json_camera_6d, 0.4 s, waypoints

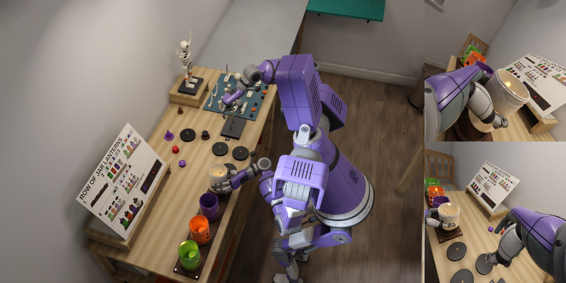R 90 -123 1750, 3 81 59, -97 17 -19, 33, tips 15 14 124, 15 80 126, 6 43 74, -10 40 66. L 29 173 1720, -88 0 47, 35 -66 67, 78, tips 14 -3 125, 21 -98 127, 4 -93 126, -13 -93 122. Base. Camera 1552, -6 -64 -77
{"right": {"position": [0.090, -0.123, 1.750], "rotation": [0.253, 0.566, -0.784, -0.967, 0.170, -0.189], "gripper": 0.033, "thumb": [0.015, 0.014, 0.124], "index": [0.015, 0.080, 0.126], "middle": [0.006, 0.043, 0.074], "ring": [-0.010, 0.040, 0.066]}, "left": {"position": [0.029, 0.173, 1.720], "rotation": [-0.311, -0.754, -0.579, 0.353, -0.657, 0.666], "gripper": 0.078, "thumb": [0.014, -0.003, 0.125], "index": [0.021, -0.098, 0.127], "middle": [0.004, -0.093, 0.126], "ring": [-0.013, -0.093, 0.122]}, "base": [0.000, 0.000, 0.000]}

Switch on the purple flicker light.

{"right": {"position": [0.106, -0.119, 1.793], "rotation": [0.428, 0.675, -0.601, -0.902, 0.362, -0.235], "gripper": 0.033, "thumb": [0.015, 0.014, 0.124], "index": [0.015, 0.080, 0.126], "middle": [0.006, 0.043, 0.074], "ring": [-0.010, 0.040, 0.065]}, "left": {"position": [0.030, 0.193, 1.725], "rotation": [-0.379, -0.686, -0.621, 0.335, -0.727, 0.599], "gripper": 0.063, "thumb": [0.016, -0.022, 0.125], "index": [0.022, -0.094, 0.128], "middle": [0.004, -0.086, 0.125], "ring": [-0.013, -0.090, 0.122]}, "base": [0.000, 0.000, 0.000]}
